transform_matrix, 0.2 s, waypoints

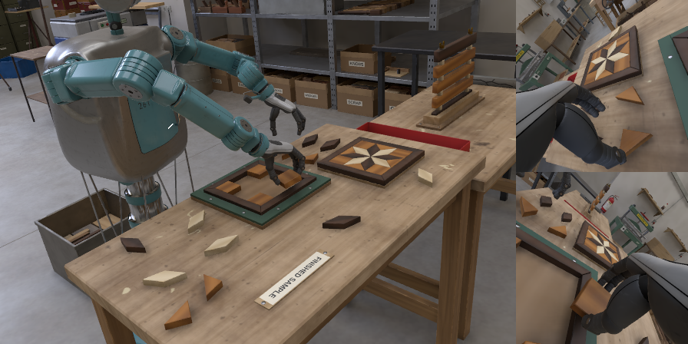R 583 -29 79, 12 15 -98, 57 80 19, 51, tips 15 14 124, 21 80 126, 4 80 125. L 462 258 89, 0 0 -100, -96 -28 0, 69, tips 15 -5 125, 21 -89 125, 4 -89 125. Base. Camera 1106 -1130 687, -44 79 -43, 89 44 -12
right matrix: -0.816 0.566 0.115 0.583 0.578 0.802 0.153 -0.029 -0.006 0.191 -0.982 0.079; gripper: 0.051; thumb: 0.015 0.014 0.124; index: 0.021 0.080 0.126; middle: 0.004 0.080 0.125
left matrix: 0.277 -0.961 0.000 0.462 -0.961 -0.277 0.000 0.258 0.000 0.000 -1.000 0.089; gripper: 0.069; thumb: 0.015 -0.005 0.125; index: 0.021 -0.089 0.125; middle: 0.004 -0.089 0.125
base: 0.000 0.000 0.000

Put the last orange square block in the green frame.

right matrix: -0.928 0.364 0.079 0.569 0.372 0.906 0.203 0.021 0.002 0.218 -0.976 0.077; gripper: 0.036; thumb: 0.015 0.024 0.123; index: 0.021 0.074 0.125; middle: 0.004 0.076 0.124
left matrix: 0.275 -0.961 -0.001 0.462 -0.961 -0.275 0.001 0.258 -0.001 0.000 -1.000 0.089; gripper: 0.068; thumb: 0.016 -0.005 0.125; index: 0.021 -0.088 0.125
